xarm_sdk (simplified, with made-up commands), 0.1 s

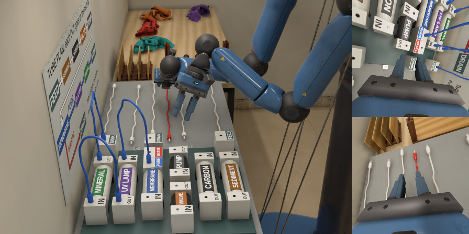R 499 -400 74, -1 -77 -64, -98 13 -14, 29. L 523 62 173, 43 26 -86, 90 -9 42, 29. Base. Camera 770 1288 848, -16 -86 -48, -98 20 -3
right.set_servo_cartesian([498.8, -400.5, 73.7, -167.6, -49.1, -107.1])
right.set_gripper_position(264)
left.set_servo_cartesian([523.0, 62.4, 173.4, 153.9, -16.1, 92.1])
left.set_gripper_position(262)
base.move(0.0, 0.0, 0.0)

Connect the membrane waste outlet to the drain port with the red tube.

right.set_servo_cartesian([482.8, -442.3, 66.4, -174.5, -56.0, -102.7])
left.set_servo_cartesian([514.0, 35.0, 181.6, 150.6, -18.3, 92.6])
base.move(-0.1, 0.0, 0.0)
